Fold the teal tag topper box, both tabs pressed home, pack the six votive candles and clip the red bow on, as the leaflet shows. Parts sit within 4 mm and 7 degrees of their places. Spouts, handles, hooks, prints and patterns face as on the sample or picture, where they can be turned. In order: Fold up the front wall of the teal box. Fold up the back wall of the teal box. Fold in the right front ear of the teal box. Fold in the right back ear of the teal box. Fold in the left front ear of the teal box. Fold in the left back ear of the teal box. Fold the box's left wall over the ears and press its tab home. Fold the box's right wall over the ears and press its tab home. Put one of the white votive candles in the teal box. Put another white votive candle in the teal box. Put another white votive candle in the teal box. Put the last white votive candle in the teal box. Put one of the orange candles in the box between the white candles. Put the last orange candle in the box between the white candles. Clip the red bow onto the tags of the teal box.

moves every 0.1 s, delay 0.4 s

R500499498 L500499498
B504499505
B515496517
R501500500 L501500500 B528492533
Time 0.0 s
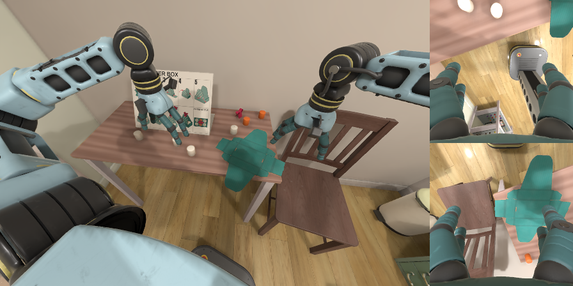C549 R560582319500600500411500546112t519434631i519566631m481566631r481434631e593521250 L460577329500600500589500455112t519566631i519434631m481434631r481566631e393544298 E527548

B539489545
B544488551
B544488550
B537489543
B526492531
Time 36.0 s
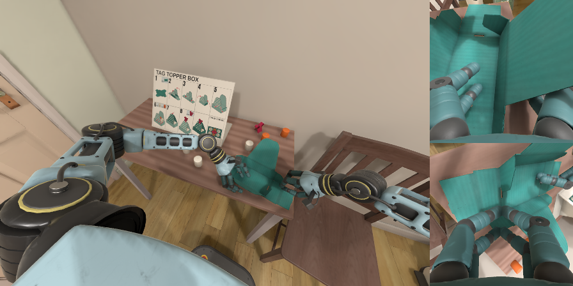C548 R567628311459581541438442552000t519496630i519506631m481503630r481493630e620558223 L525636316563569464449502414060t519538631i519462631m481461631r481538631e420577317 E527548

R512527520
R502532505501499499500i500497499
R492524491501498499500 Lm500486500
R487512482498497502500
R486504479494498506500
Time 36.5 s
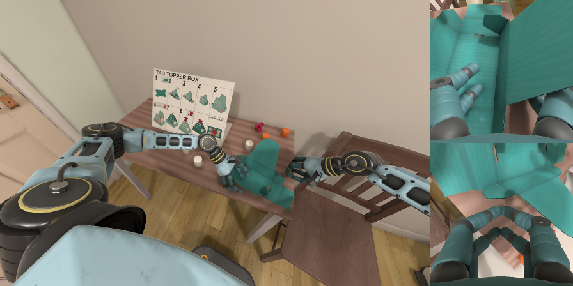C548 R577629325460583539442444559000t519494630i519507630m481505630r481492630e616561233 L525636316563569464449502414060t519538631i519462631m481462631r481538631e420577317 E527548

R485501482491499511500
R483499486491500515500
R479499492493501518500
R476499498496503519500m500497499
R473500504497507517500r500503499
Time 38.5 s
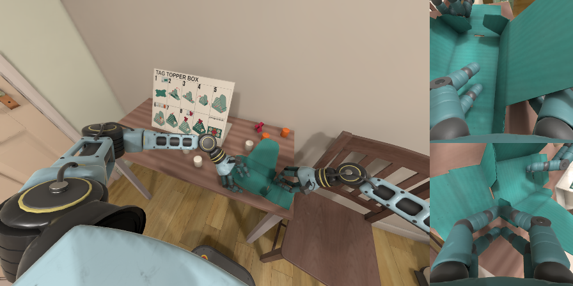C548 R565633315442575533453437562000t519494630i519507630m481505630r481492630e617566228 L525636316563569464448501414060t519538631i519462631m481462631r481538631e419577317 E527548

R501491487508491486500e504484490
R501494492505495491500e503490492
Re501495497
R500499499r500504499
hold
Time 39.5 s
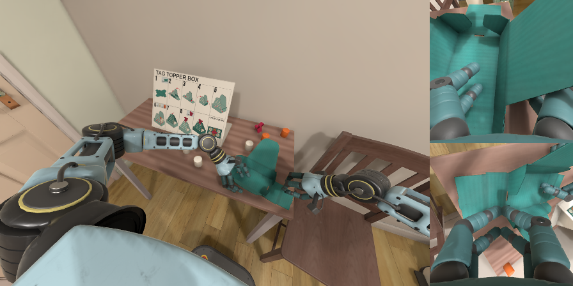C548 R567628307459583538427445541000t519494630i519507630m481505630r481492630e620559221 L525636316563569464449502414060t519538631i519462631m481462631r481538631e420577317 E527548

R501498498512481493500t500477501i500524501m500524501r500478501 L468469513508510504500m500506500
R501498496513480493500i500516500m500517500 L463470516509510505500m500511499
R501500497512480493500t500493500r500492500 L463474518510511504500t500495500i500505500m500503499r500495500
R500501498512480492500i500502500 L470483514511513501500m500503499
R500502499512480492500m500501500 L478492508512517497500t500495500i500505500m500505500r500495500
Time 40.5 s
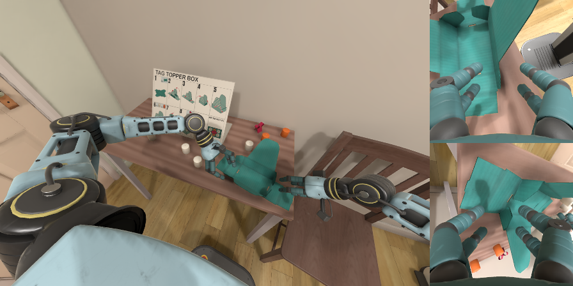C549 R567628306455580541412453495047t519468631i519532631m481531631r481469631e621560217 L508624322551579465430514430051t519533631i519466631m481459631r481533631e410568314 E527548

R496503499512480493500 L492502497513521492500t500495500i500505500m500505500r500495500
R496503498512480493500 L492502496513521492500t500495500i500505500m500505500r500495500
R495504498512480493500e499503503 L493502496513521493500t500495500i500505500m500505500r500495500
R495504498512480493500 L494503495513521493500t500495500i500505500m500505500r500495500
R495504498512480493500 L495503495513521493500t500495500i500505500m500505500r500495500e498498499
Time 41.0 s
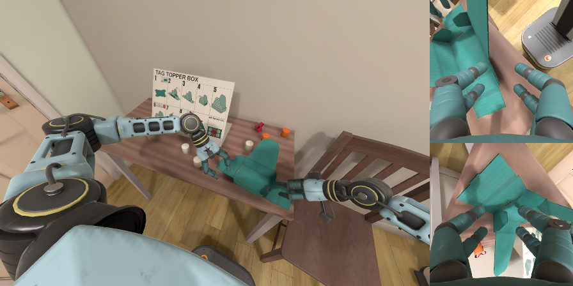C549 R566629306452577541414465464045t519469631i519531631m481531631r481470631e620563216 L504625322549580465416532457036t519525631i519473631m481466631r481527631e407567312 E527548

R495504498512480492500 L495504494513521492500t500495500i500505500m500505500r500495500e498497499
R496504497513481492500 L496504494513521492500t500495500i500505500m500505500r500495500
R496505497513481493500 L496504493513521492500t500495500i500505500m500505500r500495500
R497505497512481493500 L497504493513521492500t500495500i500505500m500505500r500495500
R497508498508486495500 L497504492513521492500t500495500i500505500m500505500r500495500
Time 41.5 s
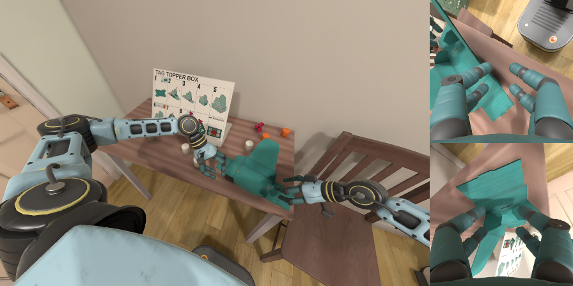C549 R564631306448575540425481437045t519470631i519531631m481531631r481470631e620564217 L501626321547581466412546489021t519518631i519480631m481473631r481519631e406567311 E527548

R498511499505492497500 L497504491514521492500t500495500i500505500m500505500r500495500
R499513499 L497504490513521492500t500495500i500505500m500505500r500495500
R500514499 L497504490513520493500t500495500i500505500m500505500r500495500
R500510499 L498502492509515495500i500505500m500505500r500495500
Li500505500m500505500r500495500
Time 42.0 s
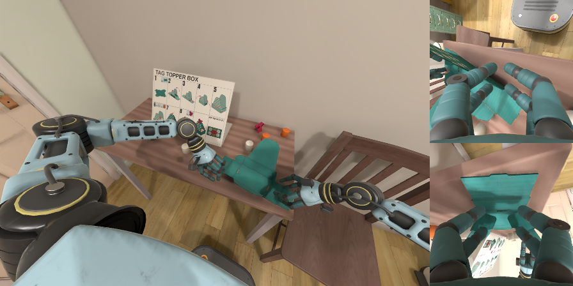C549 R563633305445574538442498419045t519470631i519531631m481531631r481470631e620566217 L500627318546582467419555523007t519510631i519487631m481480631r481512631e404566310 E527548

Lm500505500
Lm500505500
Lm500505500
Ri500499500 Lm500505500
Lm500505500
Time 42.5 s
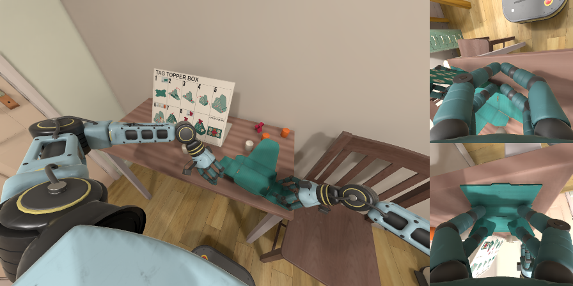C548 R563636306445574539443500418044t518470631i519530631m481531631r481470631e620568218 L499629316546583468431556546000t519506632i519492632m481487631r481506631e404567309 E527548

Rt500499500 Lt500498499i500504498m500502499r500498499
L501500500t500495498i500508496m500505497r500494497
L501500501
Rt501499500 Li500508497
Lm500505498
Lt500496498i500507497r500495498
Rt501499501i500499501
hold
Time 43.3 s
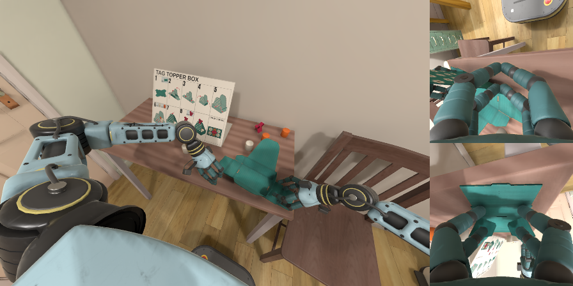C548 R563636306445574538442500418044t518470631i519530631m481531631r481470631e620568218 L499629316545583468431556547000t519506631i519494632m481492631r481504631e404567309 E527548

Ri500498501 Li500506497m500504498
L502508499t500497498
L504523498
L508529503
L513523512r500496498
L516512519503499497500
L516504521507499494500i500505497
L516501519510501489500
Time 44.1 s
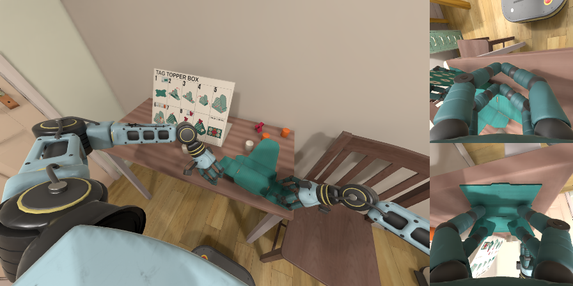C548 R563636306445574538443500418044t519470631i519530631m481531631r481470631e620568218 L500631316546583468431556547000t519506631i519494631m481491631r481504631e405568310 E527548

L518499515511505485500t500497498
L521499510509510483500t500498499i500505498
L525499504507514482500
L528499498505517484500r500496498e516511507
L529499492505518486500i500504498m500503499
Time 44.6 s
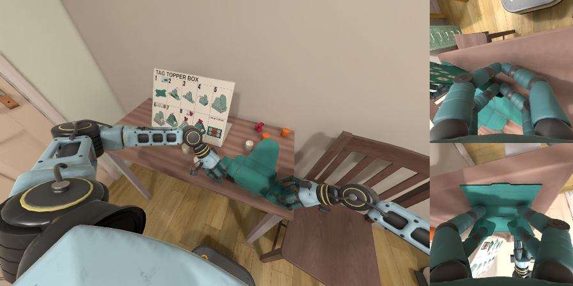C548 R563636306445574538443500418044t519470631i519530631m481531631r481470631e620568218 L505637322550582472434557550000t519506631i519494631m481491631r481504631e409572312 E527548

L528499489505517490500r500496498
L525499487503515495500r500496498
L519500489502511498500
L512500493
L497498502500499501500
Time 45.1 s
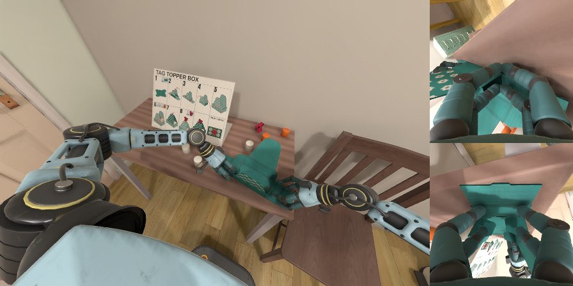C548 R563636306445574538443500418044t519470631i519530631m481531631r481470631e620568218 L515636324562572469458563565000t519506631i519494631m481492630r481505631e413576313 E527548

Rt501499500 L478495515499491502500t500492496i500513494m500512495r500488494
L471491525497484505500t500488494i500518490m500517491r500483490
L478486532495481508500t500490496i500515493m500513494r500486493
L492482533493480512500t500490496i500516492m500514493r500485493
Ri500499500 L502481535492481514500t500487494i500520490m500517491r500482490
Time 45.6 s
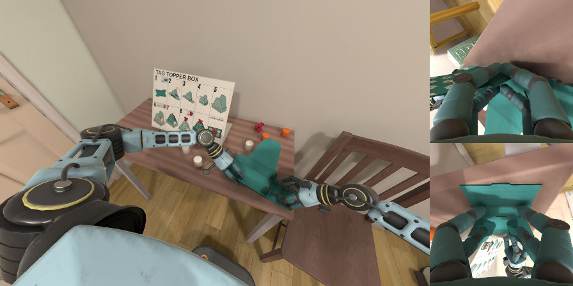C548 R563636306445574538443500418044t519470631i519530631m481531631r481470631e620568218 L521636320560570463471563572000t519506631i519494631m481492631r481504631e419578315 E527548

L509483535491481515500t500485493i500523488m500521489r500479488
L513487535491481515500t500483491i500526484m500523486r500476485
L517491535492482514500t500482490i500528482m500526484r500474483e532494517
L519494535494484512500t500479488i500531479m500529482r500471480e535496516
L521496535495488509500t500486492i500523486m500521488r500479487e537495515
